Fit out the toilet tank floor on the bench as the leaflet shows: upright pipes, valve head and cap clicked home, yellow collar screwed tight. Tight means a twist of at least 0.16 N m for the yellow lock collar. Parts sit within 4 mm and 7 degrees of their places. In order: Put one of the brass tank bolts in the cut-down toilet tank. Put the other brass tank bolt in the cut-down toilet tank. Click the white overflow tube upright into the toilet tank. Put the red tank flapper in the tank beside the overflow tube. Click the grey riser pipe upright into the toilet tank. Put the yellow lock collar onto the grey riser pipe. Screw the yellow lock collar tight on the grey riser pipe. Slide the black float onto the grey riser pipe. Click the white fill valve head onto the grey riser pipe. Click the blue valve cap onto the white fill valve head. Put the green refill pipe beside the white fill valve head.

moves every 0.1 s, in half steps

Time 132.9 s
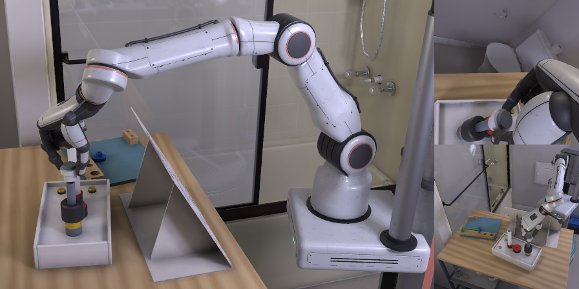C526 R416671569507599513412500547021t521537676i522594678m510564589r486560580l469560572e538598590

hold
hold
R503498503
R503498505
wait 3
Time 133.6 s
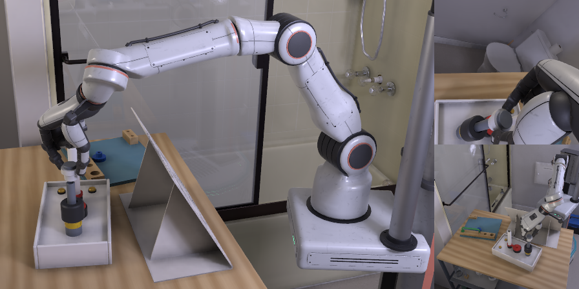C526 R416671569508599513412500547021t521537676i522594678m510564589r486560580l469560572e538597590

R500502502498500500500
R499508504
R501510504498500498500
R502508502
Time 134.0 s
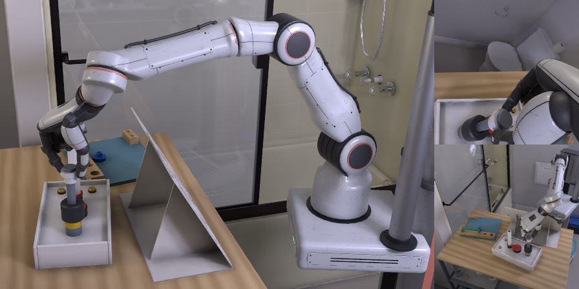C526 R416673569508599512412502547021t521537676i522594678m510564589r486560580l469560572e538598590

R502508502
R502508502
R502504502
hold
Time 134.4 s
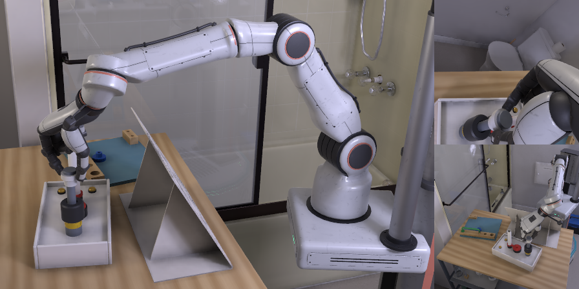C526 R416675569508599512412502547021t521537676i522594678m510564589r486560580l469560572e538598590

hold
R502498502
Rt503520495i503481495m500499501r500501500
R502504502t504535489i505467489m500499502r500500501l501499501
R502508502t505546483i507457482
R502510502t505546482i507456481m499500500r500501500
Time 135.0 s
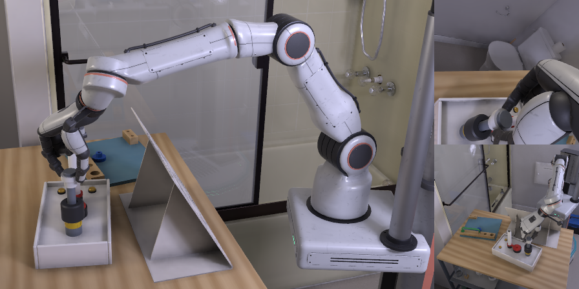C526 R416676569508599512412502547019t522538676i522594678m510563590r486560581l469559573e537598590

R502506502t506547482i508455481l500500499
R503504503t506546482m500501499r499501499l500501499
R502504502i507454480
R502508502
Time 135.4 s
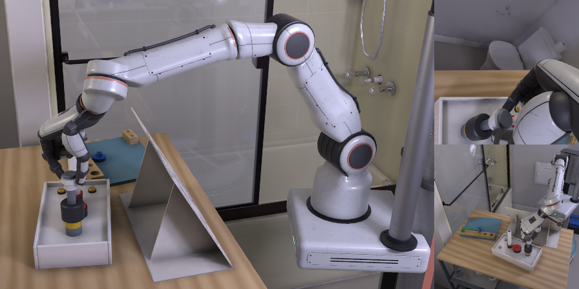C526 R416677569508599512412501547019t521538676i521594678m509564589r485561580l469560572e537598590

R502516502
R502526502
R502536502
R503544503
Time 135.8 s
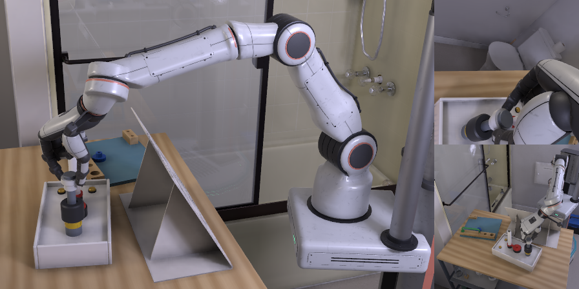C526 R416678569507599512412500547019t520539676i522594678m509564589r485561580l469560572e537598590

R503550503
R503550503
hold
hold
R503526503t505540486i506460485m500500499r500500499
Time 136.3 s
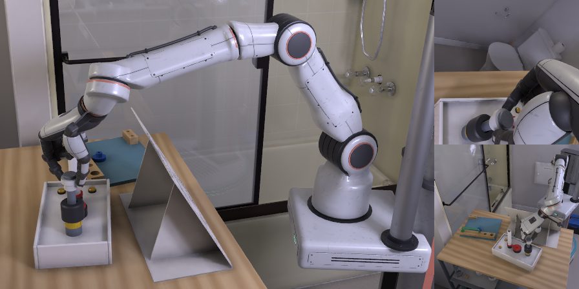C526 R416678569506599512412500547019t520538676i522593677m509564589r485561580l469560572e537598590

R503506503t505533490i505467489
R502498500t503528492i501472491
R499494496t500525493i497475492
R502492502t502522494i501477493
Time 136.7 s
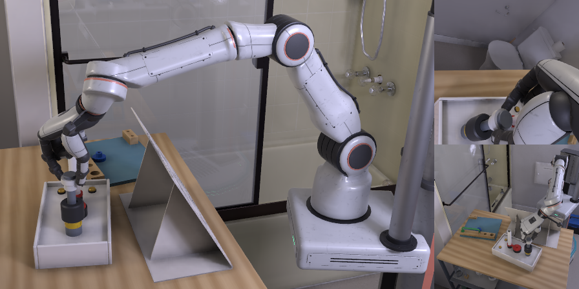C526 R416678569508599512412501548020t521537676i523593678m509564589r485561579l469560572e537598590

Rt503521495i502479494
Rt503520495i502480494
Rt502519496i502481495
Rt501514497i501485496
R502496502t500505499i500495499
R503498503t500499500i501500500
R503498503i501501500
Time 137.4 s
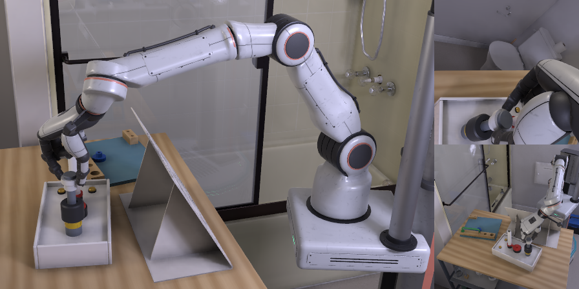C526 R416678569508599512412501547023t521535677i522595678m509564589r485561579l469560572e537598590

Rt500498500i500501500
Rt500498500i500502500
Rt500495500i500505500m500499503r500499502l500499502
Rt501493500i500509500m500499508l500500504
R502492502i499507500m500499508r500497508l501498504
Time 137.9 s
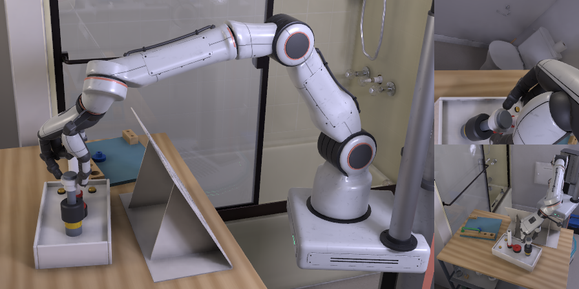C526 R416678569508599512412502547030t521531677i522601678m509563592r485560581l468559574e537598590

R502472502m500500509r500498506l502497508
R504450507t500499500m499499508r500499504l501498505
R502434528500502502500m499499507r500500503l500500504
R502436553498504502500m500500503r500500503l500500502
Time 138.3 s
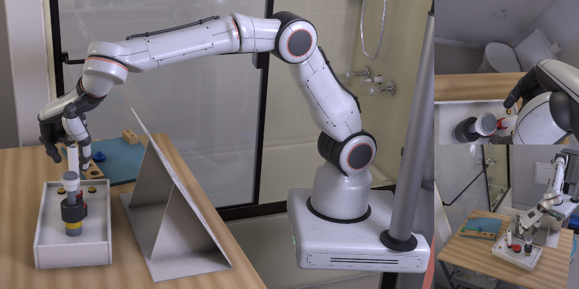C526 R416667573507599512412500548035t521527677i522605678m508562604r486558588l469557581e539597591

R500456580496504501500m500500502r500500503l501500502
R499484601498504500500r500500503l501500502
R498506609498506500500r500500503l501500502
R500516607498506502500m500500501l501499501
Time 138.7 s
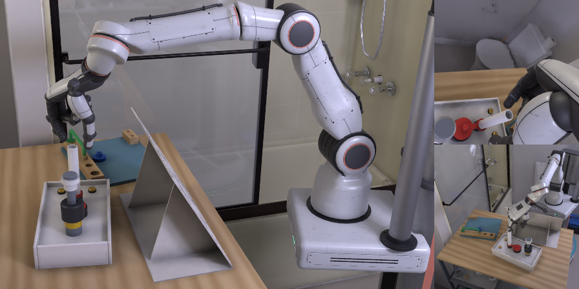C526 R415664594507599509414502551035t521527677i522605678m509562605r486558592l470556584e542594599

R500524607498506502500r500499502l501499501
R500530607497508503500
R499532603497508503500
R501534602499508504500
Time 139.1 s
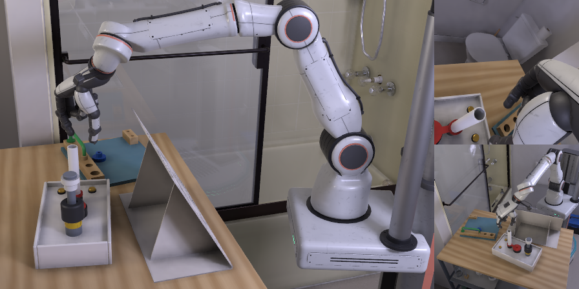C526 R414671617506600506417502556035t521527677i522605678m509562605r486557594l470555585e543593606

R500536600499506504500
R501540602499506504500
R500542600499508504500
R500544597499508504500
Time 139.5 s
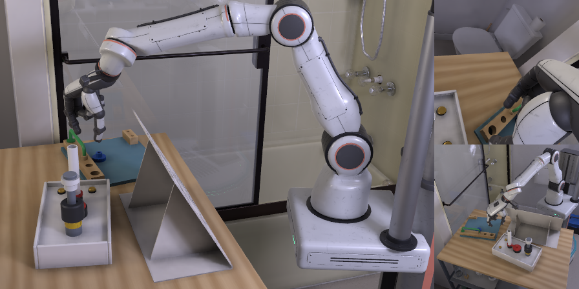C526 R413680638504600504420501560035t521527677i522605678m509562605r486557594l470555585e541593612

R500544597498508502500
R500546597498508502500
R500546597499506504500
R499550595499506504500
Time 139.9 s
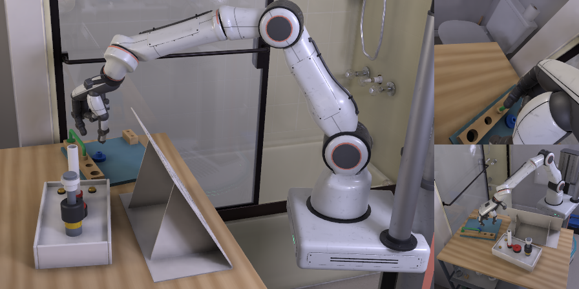C526 R412690657503600502423502563035t521527677i522605678m509562605r486557594l470555585e537596619

R499552595499506504500
R499554593501506504500
R500556590501506504500
R500556582501506504500
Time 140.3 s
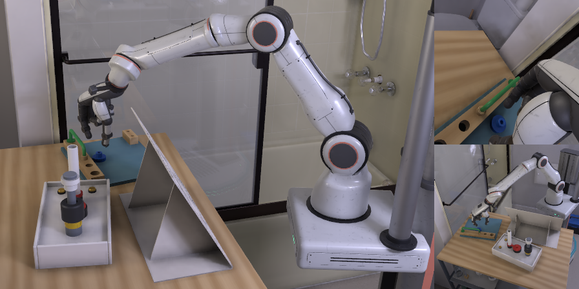C526 R412702677502600500425501567035t521527677i522605678m509562605r486557594l470555585e531602628

R500552564
R500546545500502502500
R499536521500502502500
R499528506
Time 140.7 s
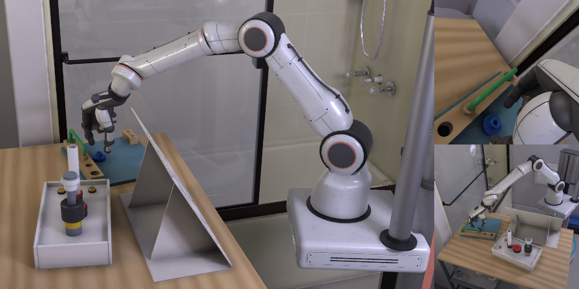C526 R411713688501600499427501568035t521527677i522605678m509562605r486557594l470555585e527607633

R500514498
R502502498
hold
hold
hold
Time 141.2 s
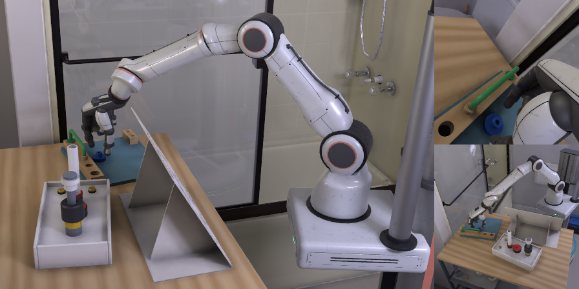C526 R411714688500600500427500568035t521527677i522605678m509562605r486557594l470555585e526608633

hold
R501498496
hold
hold
Rt500501500i500499500
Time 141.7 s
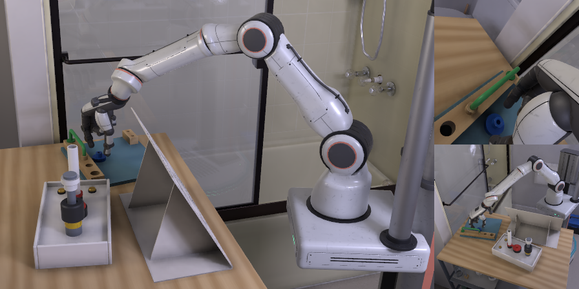C526 R411714687500600500427500568035t521527677i522605678m509562605r486557594l470555585e526608633

R502506500t500506500i500494500
R502516500
R502520500t500505500i500494500
R502512500t500504500i499494500
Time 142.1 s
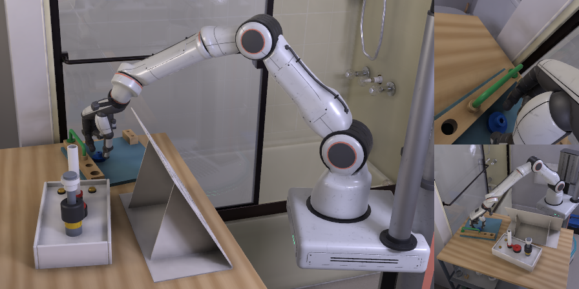C526 R411717687501600500427501568026t521533677i522599678m509562605r486557594l470555585e525608633

R502506500t500504500i499494500
Rt500504500i500494500
Rt500505500i500493500
R502496498t500505500i501493500
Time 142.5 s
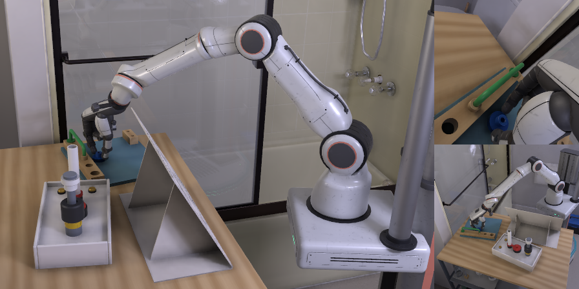C526 R411718687500600500427500568017t522539677i522591679m509562605r486557594l470555585e525609633

Rt500505500i501493500
Rt500505500i501493500
Rt500505500i500493500
Rt499505500i500493500
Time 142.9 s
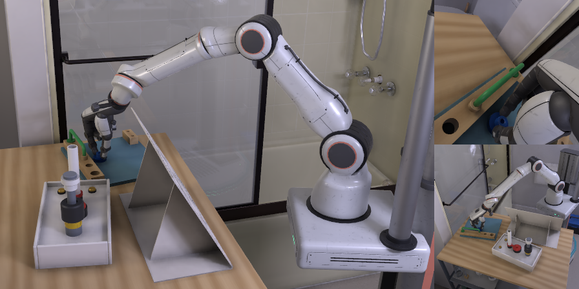C526 R411718687500600500427500568007t522545677i523583679m509562606r486557594l470555585e525609633

Rt500505500i501493500
Rt500504499i501494498m500500499
Rt501510497i502490496m500500496r500501497l500501497
Rt501515495i502485494m500499495r500500496l501500496
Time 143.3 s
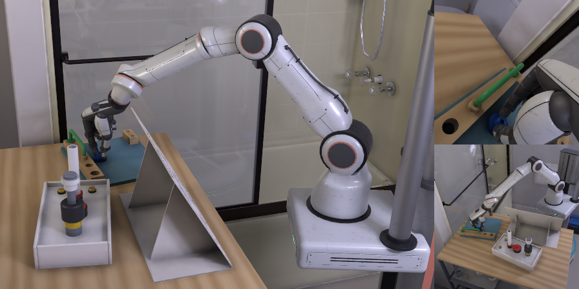C526 R411718687500600500427500568005t521545677i523582679m509562604r486557593l470556584e525609633

R502496500t502516495m500500495r500500496l501501496
R503480497t502516496i503482494m500500495r500500496l501501496
R506460488500496500500m500500496r500500496
R514444464500488500500m500500496r500501496l500501497
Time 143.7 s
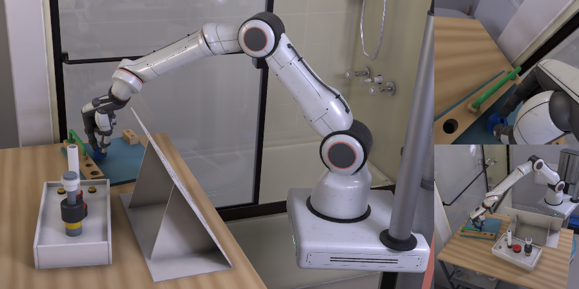C526 R412713685500600500425500567004t521546677i523582679m509562597r486557587l470557578e527607633

R521436442500482500500t501516495m500500496r500501496l500501497
R524434425500478500500
R524438417500476500500m500500496r500501496l500501497
R525442410498472498500m500500496l500501497
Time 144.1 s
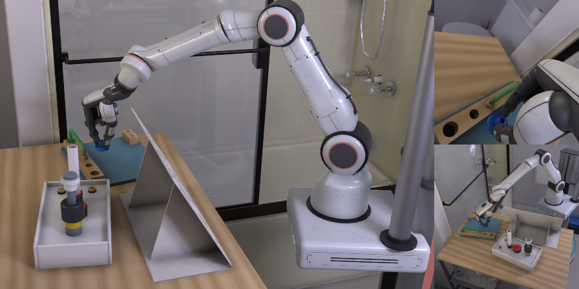C526 R417699669500600501415499553005t521547677i523582679m509562593r486558582l469558575e537597626

R524442408498470498500
R520444407498470498500m500501497r499502498l500501498
R519446405498468498500
R517448406498466498500
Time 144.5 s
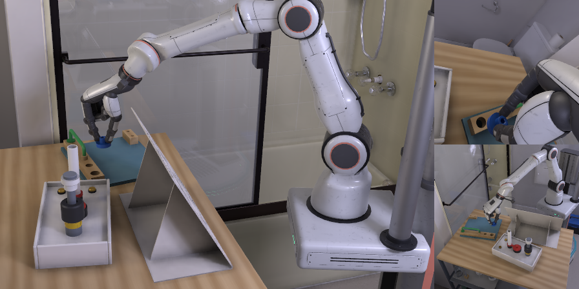C526 R421688649500600501405499532005t521547677i523582679m509563589r486560580l469560572e548590619

R515450404498464498500
R513450403498464498500
R511452403497464497500
R508452402496464499500
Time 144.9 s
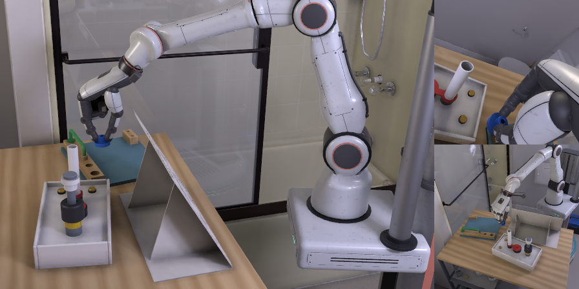C526 R424677629500600502400500506005t521547677i523582679m509563589r485560580l469560572e555587615

R506454400496464499500
R501456399498466498500
R498460400498466498500
R496462400498468498500
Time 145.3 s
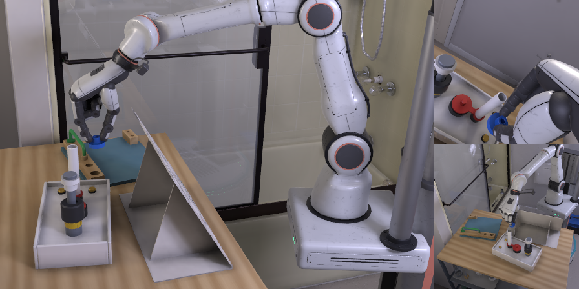C526 R424668607500600502402501480005t521547677i523582679m509563589r485560580l469560572e557587612

R493462397496468499500
R489468398496470499500
R483472399498472498500
R477478399498474500500
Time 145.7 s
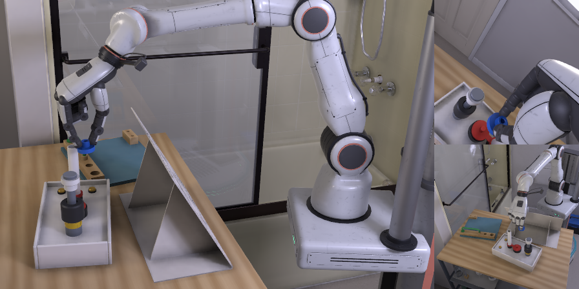C526 R421662585501600502409502460005t521547677i523582679m509563589r485560580l469560572e552588608

R473488401498476500500
R476502423498482500500
R479514445496486501500
R489522472496492501500
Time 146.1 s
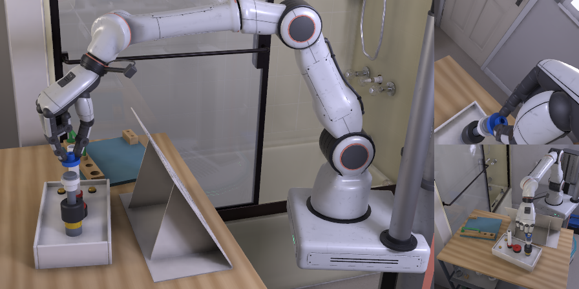C526 R416663569501600502415502448005t521547677i523582679m509563589r485560580l469560572e544592604

R496524491
R502516500
hold
hold
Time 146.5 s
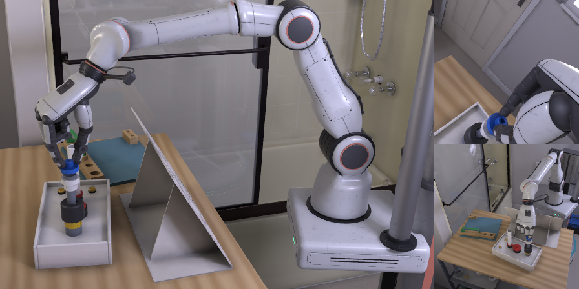C526 R416666568501600501415501448005t521547677i523582679m509563589r485560580l469560572e543593604

hold
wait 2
R501498504
R501498506
hold
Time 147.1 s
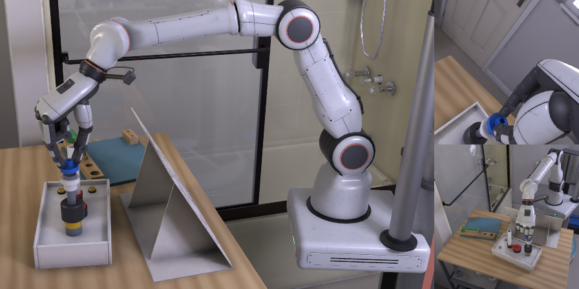C526 R415666569501600501415501448005t521547677i523582679m509563589r485560580l469560572e543593604

hold
hold
R504502501498500502500
R507508503497500507500
R507510503
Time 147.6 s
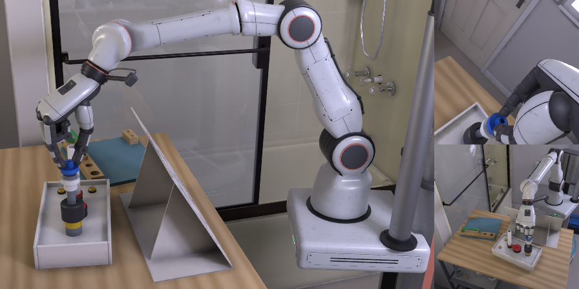C526 R416667569498600500415499448005t521547677i523582679m509563589r485560580l469560572e544592605

R503508503
R500508502
R502510502
hold
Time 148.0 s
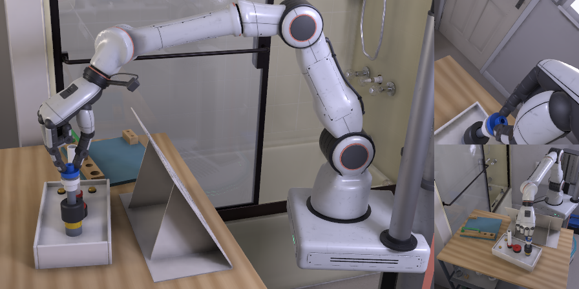C526 R416669569498600500415498448005t521547676i523583679m509563589r485560580l469560572e545592605

hold
hold
hold
R502510502
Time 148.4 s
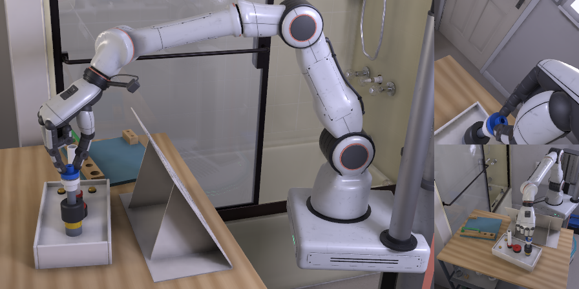C526 R416670569498600500415498448005t521547676i523583679m509563589r485560580l469560572e545592605

R502520502
R502526502
R502534502
R502542502
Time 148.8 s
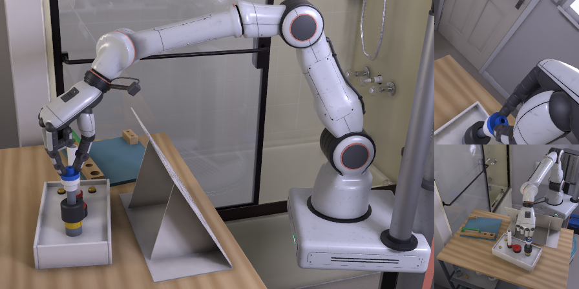C526 R416671569496600499415497448005t521546676i523582679m509563589r485560580l469560572e544592605

R503548503
R503550503
hold
hold
R502526502
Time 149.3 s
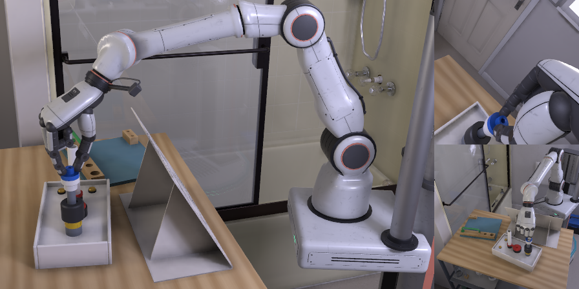C526 R416671569496600499415496448005t521547676i523582679m509563589r485560580l469560572e544592605

R502506502
R502496502
R503490503
hold
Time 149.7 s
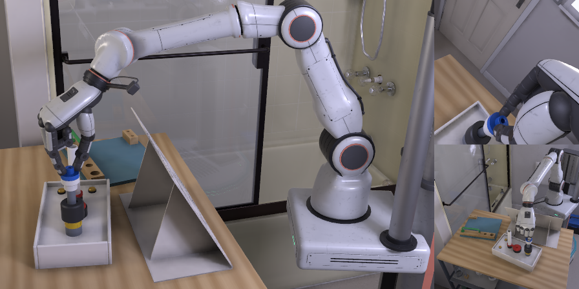C526 R416671569498600500415498448005t521547676i523583679m509563589r485560580l469560572e544592605

hold
Ri501487496m500501500r500501499
Rt501507499i501493498m500499504
Rt500484504i500513503m499498533r500500502l501499501
R502492502t499459504i506548502m497529574l501498503
